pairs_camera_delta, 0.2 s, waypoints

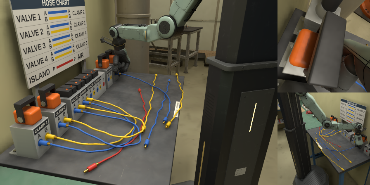R -133 -106 1327, -24 97 1, 47 11 88, 0, tips 15 48 127, 24 73 130, 8 54 76, -14 52 68. Base. Camera 462, 0 -92 -39

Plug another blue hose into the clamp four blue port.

position x=-12 y=-4 z=+2 rotation rx=+0.0 ry=-0.5 rz=-0.2 thumb thumb_x=+10 thumb_y=+19 thumb_z=-11 index index_x=+4 index_y=-21 index_z=-13 middle middle_x=+0 middle_y=-1 middle_z=+1 ring ring_x=+0 ring_y=-1 ring_z=+0 | base forward=+0 left=+0 turn_left=+0.0
